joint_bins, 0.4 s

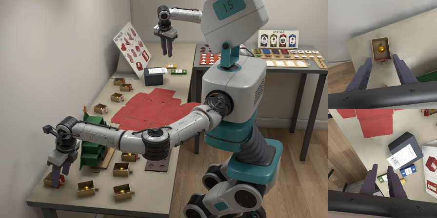R joints 128 34 -110 75 103 -106 -45, 526 -305 1017, 7 -27 -96, 98 -16 12, 26. L joints 116 78 -114 71 94 -73 1, 506 618 840, 34 5 -94, 16 -99 0, 56. Torso joints 218. Base. Camera -279 1205 1649, 42 -75 -50, -88 -47 -3

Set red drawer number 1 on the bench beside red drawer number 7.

128 128 128 128 128 128 128 52 117 124 127 122 134 140 126 100 128 128 128 128
